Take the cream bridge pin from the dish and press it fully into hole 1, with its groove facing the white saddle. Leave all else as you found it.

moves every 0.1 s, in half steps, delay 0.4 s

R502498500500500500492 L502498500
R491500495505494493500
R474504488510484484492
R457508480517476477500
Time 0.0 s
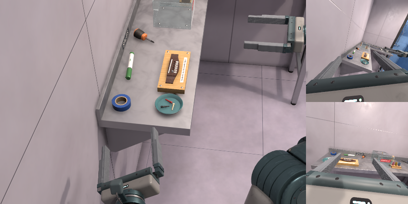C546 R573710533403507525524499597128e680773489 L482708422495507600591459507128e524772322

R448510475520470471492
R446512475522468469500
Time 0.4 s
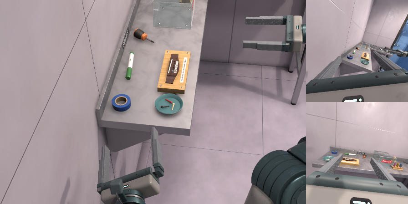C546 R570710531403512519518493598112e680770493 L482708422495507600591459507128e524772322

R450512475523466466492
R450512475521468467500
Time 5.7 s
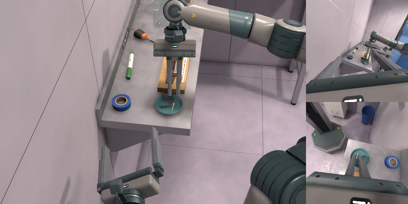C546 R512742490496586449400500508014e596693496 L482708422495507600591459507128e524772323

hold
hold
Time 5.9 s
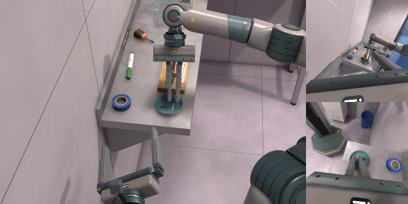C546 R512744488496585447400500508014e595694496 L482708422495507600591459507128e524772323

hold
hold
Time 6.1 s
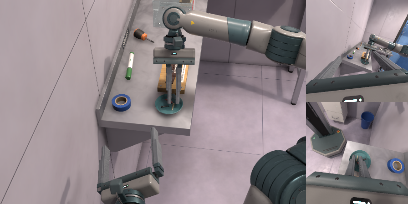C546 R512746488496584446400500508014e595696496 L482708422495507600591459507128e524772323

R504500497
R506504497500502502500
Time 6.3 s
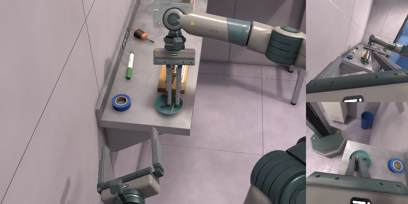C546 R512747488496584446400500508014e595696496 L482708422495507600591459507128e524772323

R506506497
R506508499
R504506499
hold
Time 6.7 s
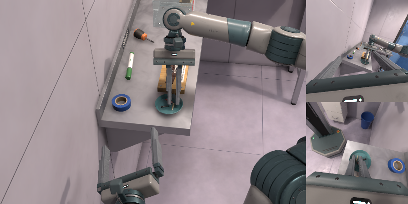C546 R512747488495584446400500509014e596697496 L482708422495507600591459507128e524772323

R502502498
hold
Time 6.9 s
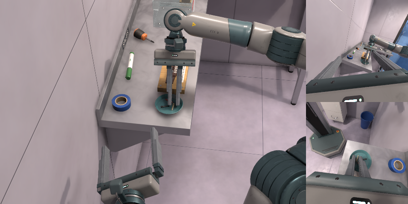C546 R512748488495584446400500509014e597698497 L482708422495507600591459507128e524772323

R504498497500500500486
hold
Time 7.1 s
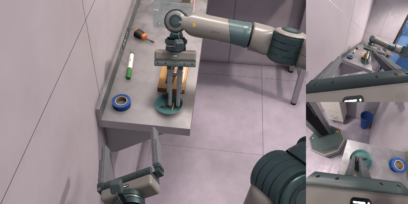C546 R512748488495584446400500509014e597698497 L482708422495507600591459507128e524772323

hold
R504498499
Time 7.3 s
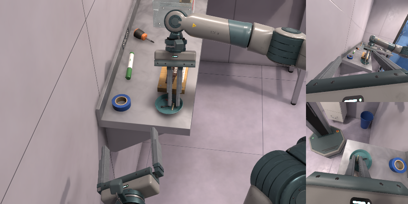C546 R512749488495584446400500509014e597698497 L482708422495507600591459507128e524772323

hold
hold
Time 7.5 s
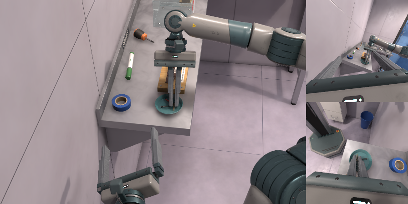C546 R512749488495584446400500509006e597698497 L482708422495507600591459507128e524772323

R504470497 L525502537503508506500
R504442497 L547506574507516509500
R505426495502504500500 L566510606510524513500
R507426495502506500500 L571512617510526515500
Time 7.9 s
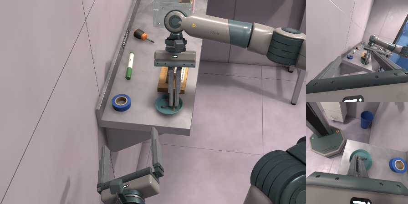C546 R512749488495584446400500509006e597698497 L482708422495507600591459507128e524772323

R509430493502508500500 L574512621510526515500
R509434493502508500500e514464516 L576512622510526515500
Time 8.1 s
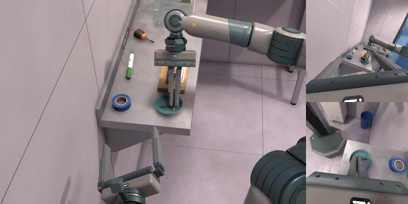C546 R512745488495584446400500509006e597697497 L484709427498506600592461504128e523773325

R509436491502510500500e515460518 L576512622510526515500
R509436491502510500500 L576512622510528515500
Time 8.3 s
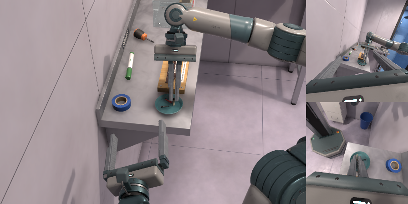C546 R513740488494584447401500511006e598694499 L490710436505503600593464496128e522775331

R511436492502510500500 L576514622510528515500
R511434492502510500500 L578514622510528515500
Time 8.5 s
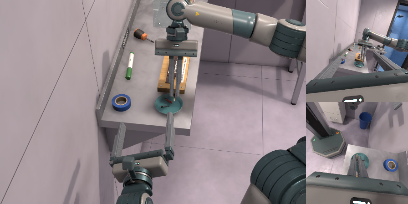C546 R513735487493585448401500513006e599691500 L495711445512500599594468489128e520777337

R511436490504508499500 L576514620510526515500
R509434491504510499500 L576514620512526514500
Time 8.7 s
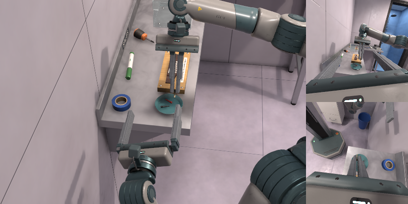C546 R513730487492585448401500516006e601688502 L501712455519498598594472481128e519779345

R509436491504510499500 L576514620510526515500e498512615
R509436491502510500500 L576516620510526515500e501508619
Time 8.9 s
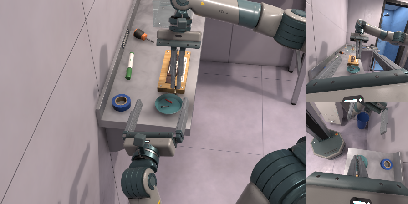C546 R514725486490586449402500518006e602685503 L507714465527496596593477473128e517781353

R511436492502508500500 L576516620510526517500e501502621
R511436492502508500500 L576516620510528517500e503498621
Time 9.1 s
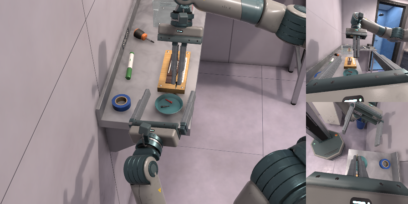C546 R515720486489586451402500521006e603683504 L512715474534494594592481466128e517782361

R511436492504510499500 L576516620510528517500
R509438493504510499500 L573514615510526515500
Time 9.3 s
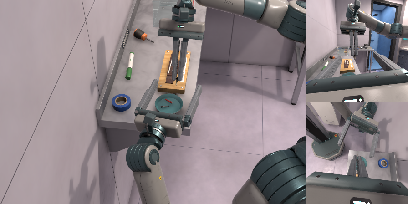C546 R515716485488587452403500523006e604681504 L517716481539493592591484460128e517782365

R509450493e508458499 L557512591508520511500
R507466495e504464497 L541508561505512507500
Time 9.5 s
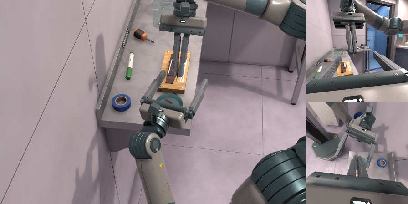C546 R516710485487587452403500526006e605677505 L524718493547492588587491452128e517783379

R505482495500502500500 L523504531
hold
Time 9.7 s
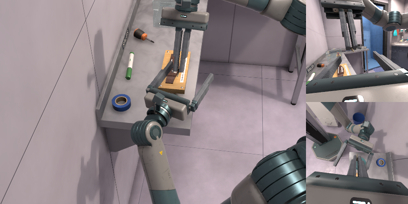C546 R516705484486588454404500529006e606674505 L529719502554491583584496445128e518782389

L505500505500502502500
hold
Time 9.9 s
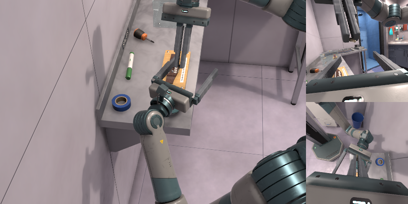C546 R516703484486588455405500530006e606672505 L532720507558491581581499442128e518782392

hold
hold
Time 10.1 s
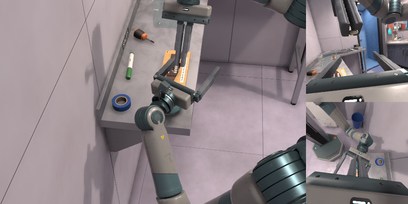C546 R517702483485588455405500530006e607670505 L534720510559491580581500441128e519781396

R505510518514494502500 L473496467
R505524538529486504500 L445496437
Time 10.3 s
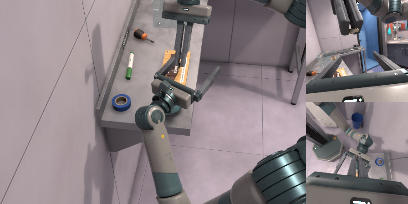C546 R517701483485588455405500530006e607670505 L534720510560491580580500440128e518781396

R504534554541482506500 L420498410
R505540560545478506500 L411498402e463492425
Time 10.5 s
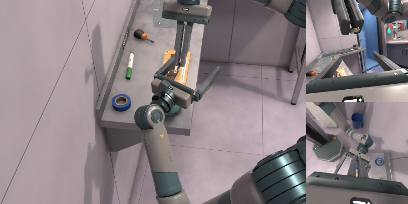C546 R517701484485588455405500530006e607669505 L534720510560491580580500440128e518781396

R505540564547478505500 L409496400500500500500e465490426
R505540566548478507500 L409496400e467488428
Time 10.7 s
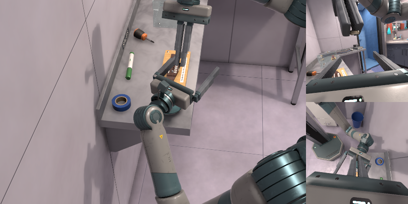C546 R517703486486590459404497528006e607669505 L531720507560492580580500440128e516780393

R503538566550478507500 L409496398e467484428
R503536566550478507500 L411496400e470482432
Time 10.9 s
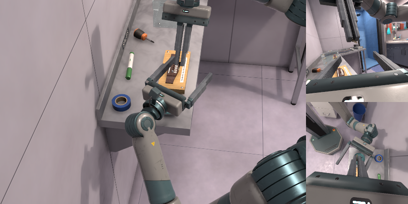C546 R517706490486594469403493522006e607668505 L524720499559492580580500440128e513780386

R503536564548478507500 L423496412
R503536564548478507500 L439496430
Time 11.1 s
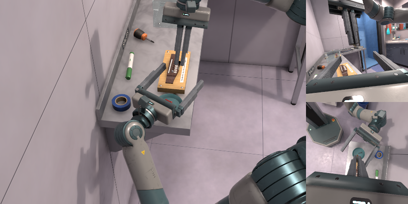C546 R517710495486597481402489515006e608667506 L516720491559492580580500440128e510779381

R503536564548478507500 L462498457
R503534564548476507500
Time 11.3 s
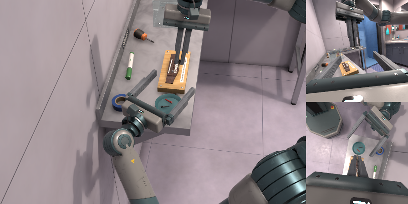C546 R517712499486598490401487509006e609667507 L511720486559492580580500440128e509778378

R501534563547476505500 L493498491
R501532564547478505500
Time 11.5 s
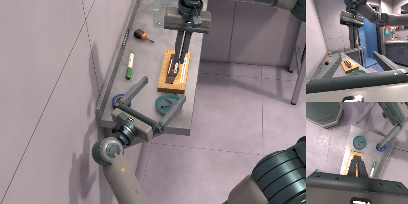C546 R517716506484599505401484499006e612666508 L503720477559492580580500440128e506776371

R501532563548478507500
R501530563548478507500
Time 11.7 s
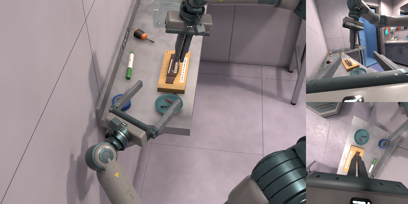C546 R517719511481597516402482491006e614666510 L501720475560492580580500440128e505776369

R501530561548478507500 L504498499
R501530561548478507500
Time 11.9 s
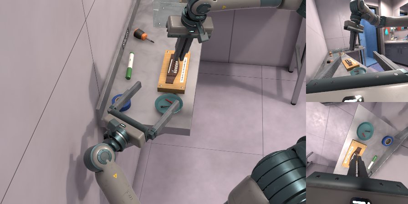C546 R517722516479594527403483483006e615666511 L500720475560492580580500440128e505776369

R498530559548476507500
R500530557548476507500
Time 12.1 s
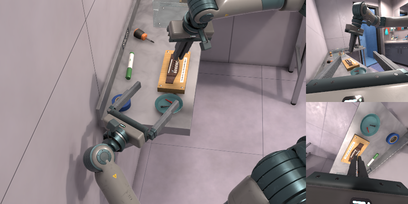C546 R517724521475589538405484475006e617667513 L500720475559491580580500440128e505776369

R499540547545478506500
R499548535543480506500
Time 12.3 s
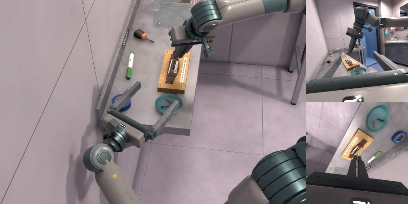C546 R517726525472585545406485469006e618667513 L500720475560492580580500440128e505776369

R499544522533484505500
R499530510521490503500
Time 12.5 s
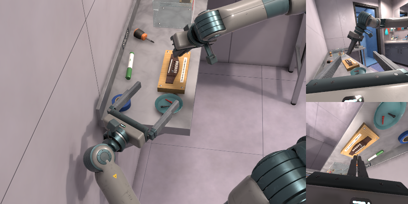C546 R516729531466576556409489460006e621668515 L500720475560492580580500440128e505776369

R503516504510494503500
hold
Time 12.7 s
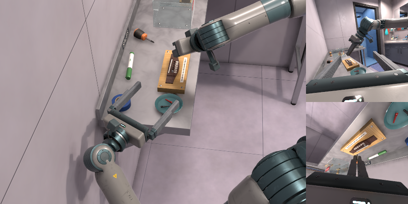C546 R516733534462568562412493453006e622671516 L501720475560492580580500440128e505776369

hold
R502498500500500500500
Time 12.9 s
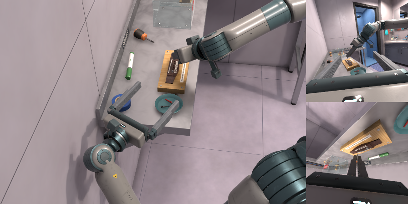C546 R516736535459563566414496450006e622673517 L500720475560492580580500440128e505776369

hold
R502496498
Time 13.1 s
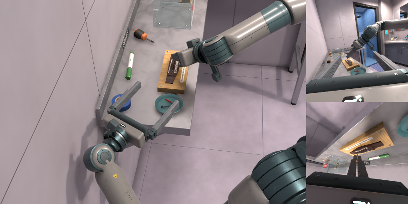C546 R516737536458562566414496449006e622673517 L501720475560491580580500440128e505776369

hold
hold
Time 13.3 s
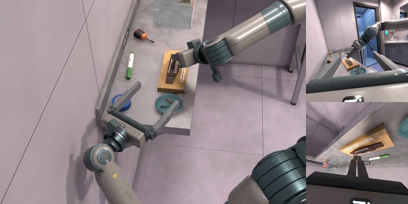C546 R516737536458562566414496449006e623673517 L501720475560492580580500440128e505776369

L504496497
R502496500
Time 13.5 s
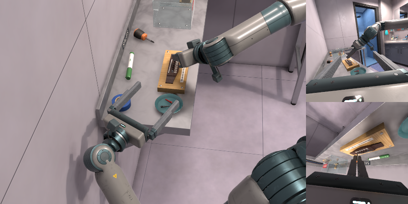C546 R516737536458562566414497449006e622673517 L501720475560491580580500440128e505776369

hold
L504496499
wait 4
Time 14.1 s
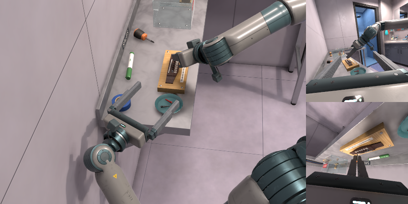C546 R516737536458562566414497449006e622673517 L501720475560492580580500440128e505776369

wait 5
R500504502
R499510504
R499512504
R500512502
R502508500
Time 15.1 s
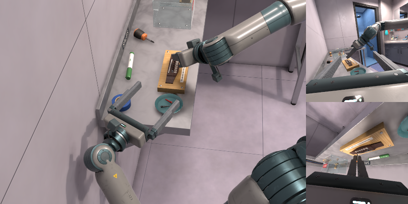C546 R516737536458562566414497449006e622673517 L501720475560491580580500440128e505776369

R504508499
R504508499
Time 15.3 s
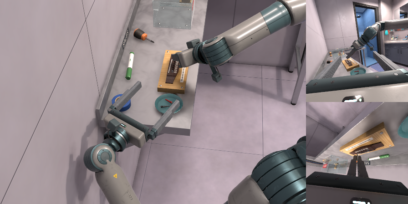C546 R515738536458562566414497449006e622674517 L501720475560491580580500440128e505776369

R504508499
R502506500
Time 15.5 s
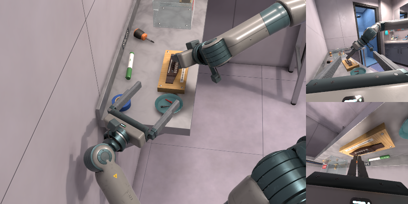C546 R515739536458562566414497449006e622675517 L501720475560492580580500440128e505776369

hold
hold
